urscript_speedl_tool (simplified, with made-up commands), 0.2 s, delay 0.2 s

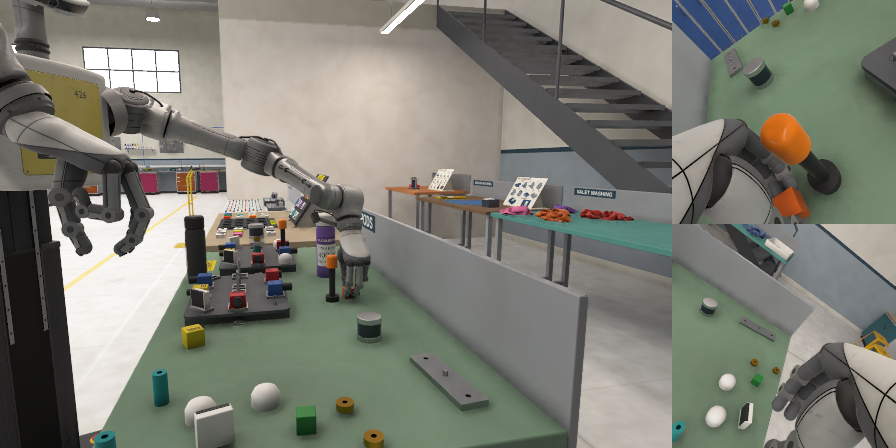R -268 90 483, 1 100 0, 100 -1 8, 28, tips 15 29 134, 25 73 136, 7 72 135, -11 43 71. L 28 324 1056, -7 98 16, -30 -18 94, 22, tips 15 -29 134, 25 -67 135, 6 -68 135, -11 -44 66. Base. Camera 349, 0 15 99, 100 1 0

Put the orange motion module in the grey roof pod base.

right: speedl(in_tool([0.000, 0.000, 0.000, 0.00, 0.00, 0.00]), a=5)
right: rq_move(186)
right: set_thumb([0.000, 0.000, 0.000])
right: set_index([0.000, 0.000, 0.000])
right: set_middle([0.000, 0.000, 0.000])
right: set_ring([0.000, 0.000, 0.000])
left: speedl(in_tool([0.003, 0.018, -0.097, 0.00, 0.00, 0.00]), a=5)
left: rq_move(236)
left: set_thumb([0.000, 0.000, 0.000])
left: set_index([0.000, 0.000, 0.000])
left: set_middle([0.000, 0.000, 0.000])
left: set_ring([0.000, -0.003, -0.010])
set_base([0.000, 0.000, 0.00])
